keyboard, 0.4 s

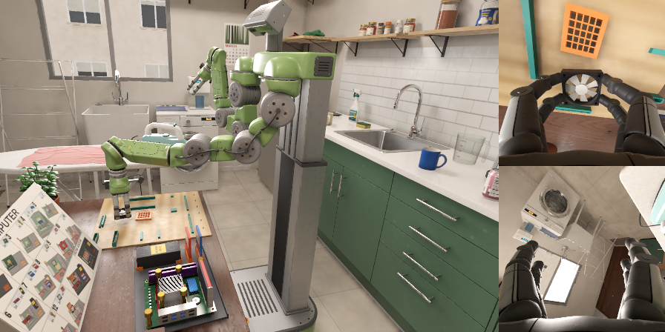R -273 150 1743, -45 62 65, -54 39 -75, 126, tips 18 -74 147, 18 74 147, -18 74 147, -18 -74 147. L -470 579 1030, 0 100 0, 42 0 -91, 53, tips 19 34 146, 18 -35 146, -18 -35 146, -18 34 146. Base. Camera 1381, 1 34 94, 100 -4 0

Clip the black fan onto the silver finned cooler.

L> d43 r50 s59 q12 x15
